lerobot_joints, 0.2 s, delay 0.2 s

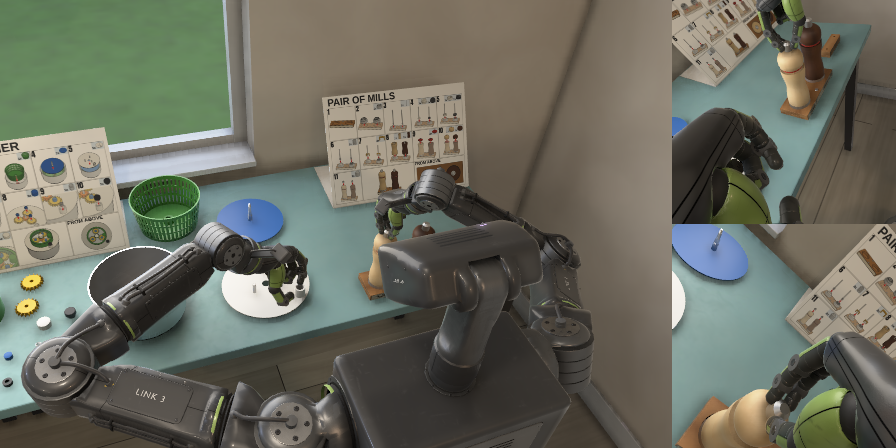R joints 68 39 -52 112 51 -96 50, 512 -154 182, 0 0 -100, 99 10 0, 8, tips 14 35 123, 24 57 125, 6 60 124, -9 41 57, -21 40 52. L joints 99 62 -87 123 108 -55 24, 371 104 217, -28 -28 -92, -71 70 0, 14, tips 18 -26 107, 17 -68 108, 6 -44 74, -10 -40 66, -22 -39 59. Torso joints 369. Base. Camera -336 341 1079, 68 -29 -67, -34 -94 6
{"right_j1.pos": 67.9, "right_j2.pos": 39.4, "right_j3.pos": -51.5, "right_j4.pos": 112.3, "right_j5.pos": 50.7, "right_j6.pos": -95.8, "right_j7.pos": 49.9, "right_grip.pos": 8, "right_thumb_x.pos": 13.6, "right_thumb_y.pos": 35.3, "right_thumb_z.pos": 123.5, "right_index_x.pos": 23.8, "right_index_y.pos": 56.9, "right_index_z.pos": 124.7, "right_middle_x.pos": 5.6, "right_middle_y.pos": 59.7, "right_middle_z.pos": 124.4, "right_ring_x.pos": -9.4, "right_ring_y.pos": 40.6, "right_ring_z.pos": 57.1, "right_little_x.pos": -21.2, "right_little_y.pos": 40.3, "right_little_z.pos": 51.6, "left_j1.pos": 99.3, "left_j2.pos": 61.6, "left_j3.pos": -87.4, "left_j4.pos": 123.3, "left_j5.pos": 107.6, "left_j6.pos": -54.7, "left_j7.pos": 23.7, "left_grip.pos": 15, "left_thumb_x.pos": 17.6, "left_thumb_y.pos": -26.3, "left_thumb_z.pos": 106.5, "left_index_x.pos": 17.3, "left_index_y.pos": -67.5, "left_index_z.pos": 107.7, "left_middle_x.pos": 6.2, "left_middle_y.pos": -43.7, "left_middle_z.pos": 74.1, "left_ring_x.pos": -9.6, "left_ring_y.pos": -39.9, "left_ring_z.pos": 66.1, "left_little_x.pos": -21.5, "left_little_y.pos": -38.8, "left_little_z.pos": 59.5, "t1.pos": 369.2, "forward.pos": 0.0, "left.pos": 0.0, "turn_left.pos": 0.0}

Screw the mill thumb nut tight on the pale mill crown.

{"right_j1.pos": 68.6, "right_j2.pos": 38.1, "right_j3.pos": -52.0, "right_j4.pos": 112.6, "right_j5.pos": 49.0, "right_j6.pos": -99.1, "right_j7.pos": 54.5, "right_grip.pos": 16, "right_thumb_x.pos": 12.7, "right_thumb_y.pos": 32.0, "right_thumb_z.pos": 123.5, "right_index_x.pos": 24.2, "right_index_y.pos": 61.1, "right_index_z.pos": 124.8, "right_middle_x.pos": 5.6, "right_middle_y.pos": 64.0, "right_middle_z.pos": 124.3, "right_ring_x.pos": -9.4, "right_ring_y.pos": 40.5, "right_ring_z.pos": 58.3, "right_little_x.pos": -21.2, "right_little_y.pos": 39.1, "right_little_z.pos": 52.9, "left_j1.pos": 99.4, "left_j2.pos": 61.7, "left_j3.pos": -87.4, "left_j4.pos": 123.5, "left_j5.pos": 107.5, "left_j6.pos": -54.7, "left_j7.pos": 23.8, "left_grip.pos": 15, "left_thumb_x.pos": 17.6, "left_thumb_y.pos": -26.2, "left_thumb_z.pos": 106.5, "left_index_x.pos": 17.3, "left_index_y.pos": -67.6, "left_index_z.pos": 107.6, "left_middle_x.pos": 6.1, "left_middle_y.pos": -43.8, "left_middle_z.pos": 74.2, "left_ring_x.pos": -9.7, "left_ring_y.pos": -39.8, "left_ring_z.pos": 66.1, "left_little_x.pos": -21.3, "left_little_y.pos": -38.7, "left_little_z.pos": 59.5, "t1.pos": 369.1, "forward.pos": -0.1, "left.pos": 0.0, "turn_left.pos": 0.0}
